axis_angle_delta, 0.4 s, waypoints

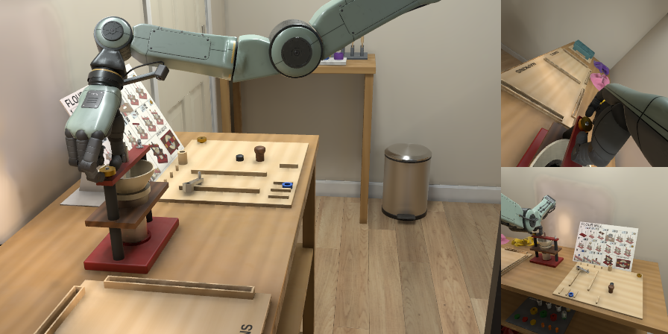R 419 638 191, 0 1 -100, -58 81 1, 21, tips 22 28 129, 23 85 130, 8 53 90, -13 49 80. Base. Camera -524 1048 582, 73 -58 -36, -63 -77 -3

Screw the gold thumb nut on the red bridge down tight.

position: 0.0 0.0 0.0; rotation: -0.33 0.04 -0.94 0.1; gripper: 1.2; thumb: 0.0 0.3 -0.1; index: 0.0 -0.5 -0.1; middle: 0.0 0.0 0.0; ring: 0.0 0.0 -0.1
base: 0.0 0.0 0.0
